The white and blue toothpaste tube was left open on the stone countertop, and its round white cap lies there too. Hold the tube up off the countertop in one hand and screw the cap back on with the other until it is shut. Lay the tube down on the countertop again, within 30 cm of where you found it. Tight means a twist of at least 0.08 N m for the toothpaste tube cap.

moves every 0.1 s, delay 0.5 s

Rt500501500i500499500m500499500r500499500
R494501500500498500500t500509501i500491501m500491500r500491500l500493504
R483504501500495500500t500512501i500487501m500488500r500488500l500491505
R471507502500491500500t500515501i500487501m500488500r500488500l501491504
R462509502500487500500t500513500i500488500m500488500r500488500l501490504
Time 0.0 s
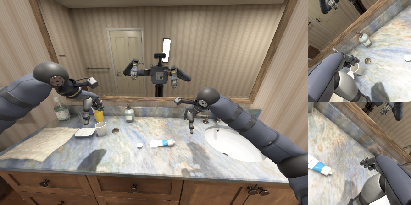C524 R545581363500600500505500600096t515488623i521606624m504606625r487607622l472604602e603570297 L432560352500600500495500400096t515512623i521394624m504394625r487393622l472396602e378555285

R456511502500485500500t500512500i500489500m500488500r500488500l500492502
R452512502500484500500t500506500i500496500m500489500r500490500l500491501
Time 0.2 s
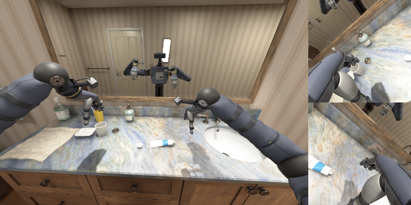C524 R544581363500600500504500600096t515491624i521602625m504603625r487603622l472603603e602570297 L432560352500600500495500400096t515512623i521394624m504394625r487393622l472396602e377555285

R451512502500483500500t500505500i500496500m500495500r500495500
R451512503500483500500t500505500m500500499r500498500l500497500
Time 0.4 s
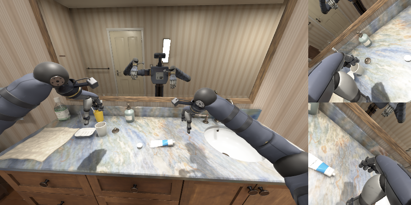C524 R540583363500600500500500600082t515498624i521594625m504596625r487596622l472597606e601571298 L432560352500600500495500400096t515512623i521394624m504394625r487393622l472396602e377555285

R452512503501483501500t501520497i500489499m500497499r500499500e473502510
R452514502501483501500t500506500i500497500m500497500
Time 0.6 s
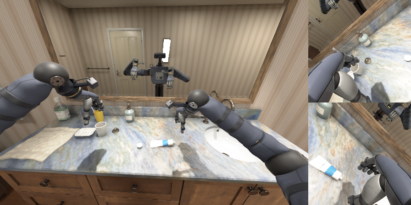C524 R532585364500600500489500599066t515507624i521586626m504589625r488589622l473591608e597572300 L432560352500600500495500400096t515512623i521394624m504394625r487393622l472396602e378555285

R454517502500483500500t500495501i500502500m500499501
R455521502500483500500t499489501
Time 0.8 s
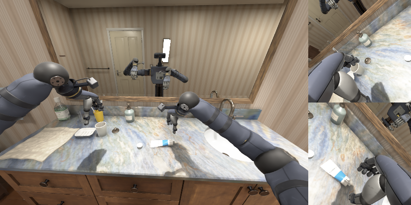C524 R521587364500600500477501597057t515511624i521583626m504582625r488582622l473585609e591573303 L432560352500600500495500400096t515512623i521394624m504394625r487393622l472396602e377555285

R459525502500483501500t500493500m500501500
R463528502500484501500
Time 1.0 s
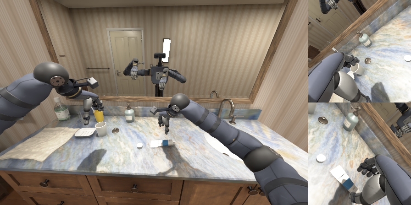C524 R510590365501600499464501593052t515515624i521581626m504582625r488582622l473584609e585574306 L432560352500600500495500400096t515512623i521394624m504394625r487393622l472396602e378555285

R469529502501486501500
R476528501501490500500
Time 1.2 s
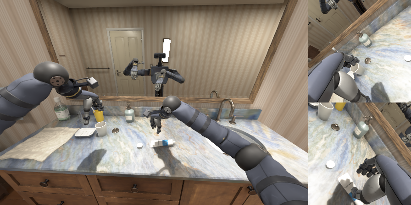C524 R497594366501600500450501586044t515520624i521578625m504579625r488581622l473583609e575575308 L432560352500600500495500400096t515512623i521394624m504394625r487393622l472396602e378555285

R484524501501495500500
R489519501500498501500
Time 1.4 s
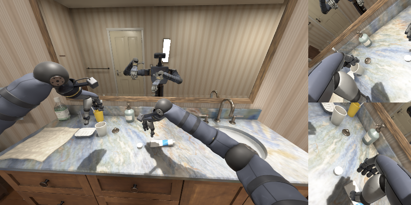C524 R488600366500600499439501579051t515514624i521580625m504580625r488581622l473583609e569577309 L432560352500600500495500400096t515512623i521394624m504394625r487393622l472396602e378555285

R494512500
R498504500500500500500
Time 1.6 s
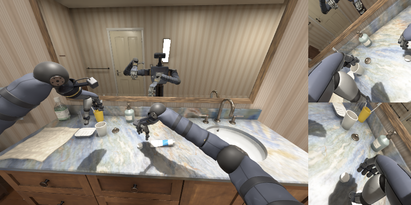C524 R481606367500600500430500572052t515513624i521580625m504580625r488581622l473583609e563580309 L432560352500600500495500400096t515512623i521394624m504394625r487393622l472396602e378555285

hold
hold
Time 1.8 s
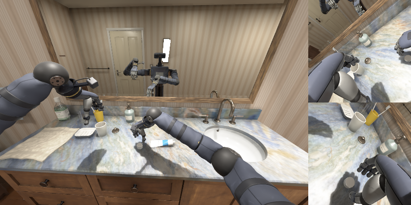C524 R477610367501600500428501569053t515513624i521580625m504580625r488581622l473583609e561581309 L432560352500600500495500400096t515512623i521394624m504394625r487393622l472396602e378555285

R501501500
R503506506
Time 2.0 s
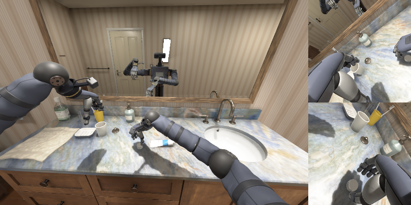C524 R475615367500600500427500568053t515513624i521580625m504580625r488581622l473583609e559584309 L432560352500600500495500400096t515512623i521394624m504394625r487393622l472396602e378555285

R505513511t500501500r500497500l500497500
R504520510t500506500i500497500m500499500
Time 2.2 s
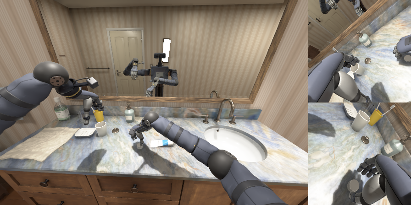C524 R475615367500600500427500568053t515513624i521580625m504580625r488581622l473583609e558584308 L432560352500600500495500400096t515512623i521394624m504394625r487393622l472396602e378555285

R502525506t500504500m500497500r500497500l500497500
R501522502t500505500i500495500m500495500r500495500l500495500
R500516500t500504500i500495500m500495500r500495500l500495500e502504498
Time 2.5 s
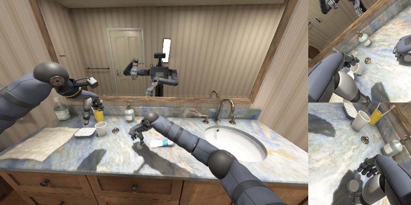C524 R475615367500600500427500568053t515513624i521580625m504580625r488581622l473583609e558584309 L432560352500600500495500400096t515512623i521394624m504394625r487393622l472396602e378555285

R500508500t500504500i500495500m500495500r500495500l500495500e502501499
Rt500504500i500495500m500495500r500495500l500495500
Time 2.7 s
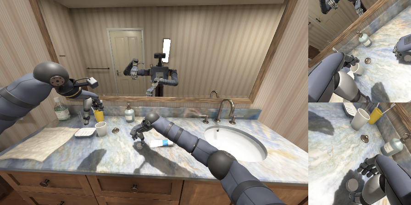C524 R476618370500600500427500568052t515513624i521580625m504580625r488580622l472582609e558585308 L432560352500600500495500400096t515512623i521394624m504394625r487393622l472396602e378555285

Rt500504500i500495500m500495500r500495500l500495500
Rt500504500i500495500m500495500r500495500l500495500
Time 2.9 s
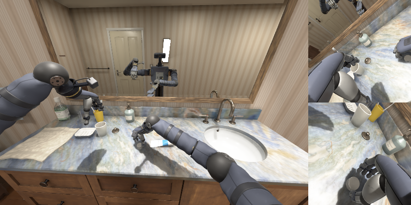C524 R476623371500600500427500568047t515517624i521578625m504579625r488578622l472580609e557587307 L432560352500600500495500400096t515512623i521394624m504394625r487393622l472396602e378555285

Rt500504500i500495500m500495500r500495500l500495500
Rt500499500i500500499m500495500r500495500l500495500
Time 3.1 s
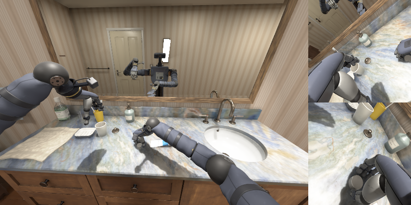C524 R476627371500600500427500568040t515520624i521574625m504575625r488574622l472576609e558588307 L432560352500600500495500400096t515512623i521394624m504394625r487393622l472396602e378555285

Rm500498500r500494500l500495500
Rt500507499i500496500m500500499r500497500
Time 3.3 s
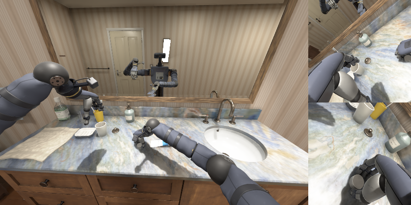C524 R477628371500600500427500568035t515522624i521571625m504572625r488571622l472573609e558588307 L432560352500600500495500400096t515512623i521394624m504394625r487393622l472396602e378555285

Rt501513497i500493499m500500499
Rt500510498i500495499
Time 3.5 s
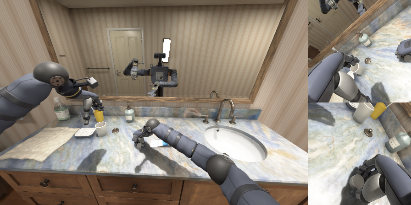C524 R477627371500600500427500568031t515523625i521569626m504569625r488568622l472570609e558588307 L432560352500600500495500400096t515512623i521394624m504394625r487393622l472396602e378555285

R501499499t501510498i500494498m500497499 L502500500t500496501i500504501m500504500r500504500l500503502
R503490499 L510503502t500489501i500512501m500512500r500512500l500509505
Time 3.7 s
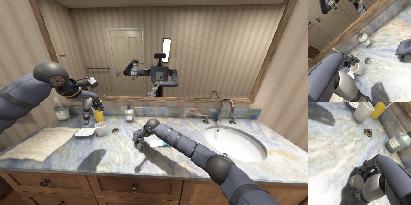C524 R476627371500600500427500568031t515522625i521569625m504567626r488564622l472566609e558588307 L432560352500600500495500400096t515512623i521394624m504394625r487393622l472396602e378555285

R507479500500500501500i499493499 L521506505500500499500t500489501i500514501m500512500r500512500
R514470500501499503500 L533509509500501499500t500487500i500511500m500512500r500512500l501509504
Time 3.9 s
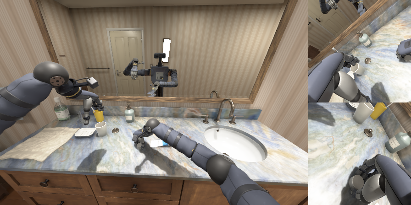C524 R476627371500600500427500568030t515523625i521569626m504568625r488562622l472564609e558588307 L432560352500600500495500400096t515512623i521394624m504394625r487393622l472396602e378555285

R521465499501498505500 L541512511500501499500t500488500i500511500m500512500r500512500l501510503
R529464499500497506500t501510498i500492498 L545513513500501498500t500499500i500499500m500501500r500506500l500506502
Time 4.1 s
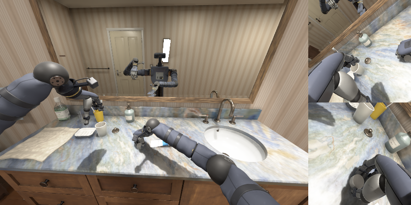C524 R476627371500600500427500568029t515525624i521569625m504568625r488562622l472564609e558588307 L432560352500600500495500400096t515512623i521394624m504394625r487393622l472396602e378555285

R536467498500496506500t501511498 L547513513500501498500t500487500i500507500m500504500r500506500l500506501
R542474498501496506500t501512497i500491498 L547514513500501498500t500497500i500503500m500504500e527501523
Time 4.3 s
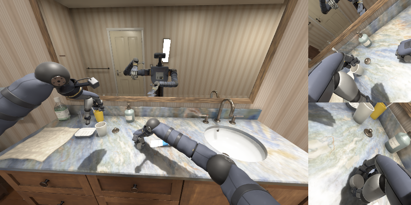C524 R477626371500600500427500568029t515525624i522569625m504568625r488562622l472564609e559588307 L433561352500600500495500400092t515507624i521401626m504399625r488399622l472399604e379556286

R546481497501497507500t501513497 L547514512500501498500t500497500i500503500
R549487497500497507500 L547513512501501498500t500493500i500504500
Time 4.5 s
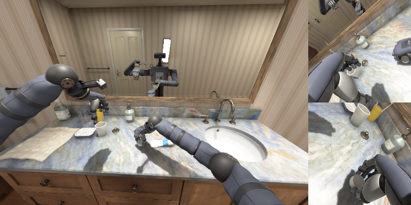C524 R481617371497600501426497567029t515525624i521569626m504568625r488562622l472564609e565585308 L442563355501600500494500400072t515497624i521411626m504409625r488409622l472407608e384556293

R549491497500497506500m500496499 L547514513501501498500t501477496i500512499m500505499
R549492497500496506500e535503483 L547515513500501498500t500495500i500502500m500503500
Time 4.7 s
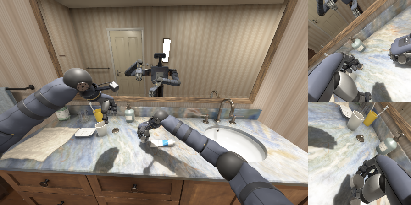C524 R487610370493600501425494566029t515524624i521568626m504568625r488562622l472564609e572584307 L452566358503600500493500400067t515494625i521412626m504411625r488414622l472412609e390557298

R549493498500496506500e533501482 L547515513500501497500t500509500i500496500m500500501
R549492498501497507500 L546515513m500498500
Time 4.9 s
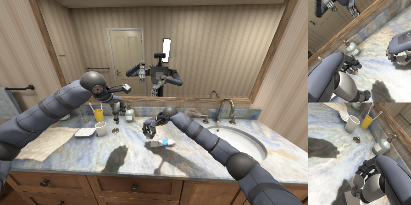C524 R497605370488599502423489563029t515525624i522568626m504568625r488562622l472564609e581585304 L462570360504600499493500400057t515488625i521417626m504415625r488416622l473415610e397557303

R548492497500497507500 L545517512501501498500
R543493497500497505500 L543522511501501498500
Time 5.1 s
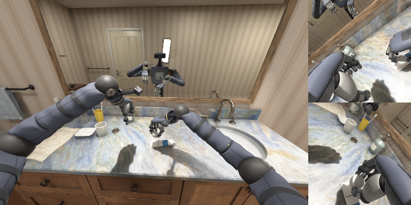C524 R507602369482598502423485562028t515525624i522568626m504568625r488562622l472564609e588587301 L473572363505600500492500400051t515484625i521419626m504417625r488417622l473415610e404558308

R536494498500498504500 L541526511500501497500e532509508
R529495499500498503500 L537531511500501497500e527511505
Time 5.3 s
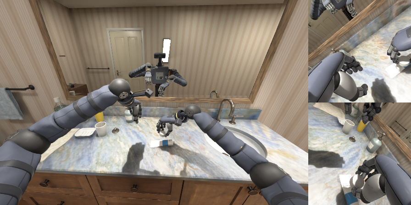C524 R515601369479598502422482560028t515525624i522568626m504568625r488562622l472564609e592587299 L481575365506600499491500400037t516474623i521424625m504419625r488417622l473415610e408559310

R522497499500498503500 L534535510501501498500
R512498499 L530538508501501498500
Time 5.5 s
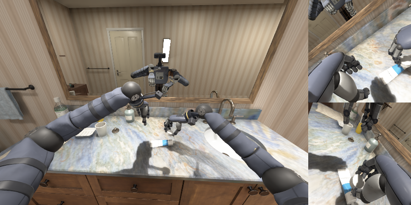C524 R526599368474597502422477558028t515525624i522568626m504568625r488562622l472564609e599587294 L491578368508600499491500400052t515486624i521419626m504418626r488417622l473415610e416560313

L525538507500501498500
L519536505
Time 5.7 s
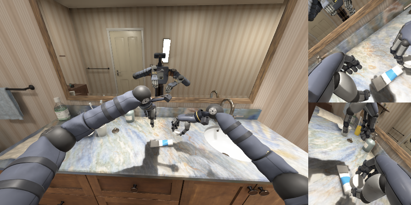C524 R535597368470595502421474556028t515525624i522568626m504568625r488562622l472564609e603588291 L501583371509600500490500401055t515488624i521418626m504418625r488417622l473415610e423562315

L514531504501500499500
L510525502501500499500
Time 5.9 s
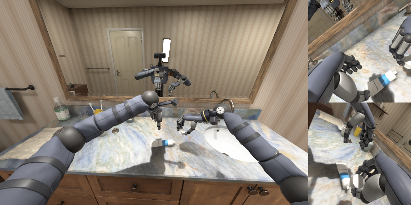C524 R543596367467594502421471554028t515525624i522568626m504568625r488562622l472564609e607588288 L511592374512599499489500401055t515488624i521418626m504418625r488417622l473415610e433566317

L506518501
L503509501
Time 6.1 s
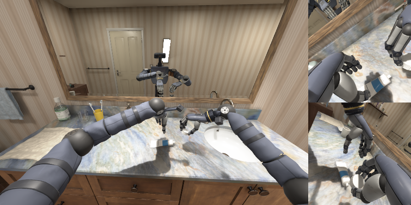C524 R545596367465594501421470554028t515525624i522568626m504568625r488562622l472564609e607588288 L518600376513599499488501401055t515488624i521418626m504418625r488417622l473415610e437571317

hold
hold
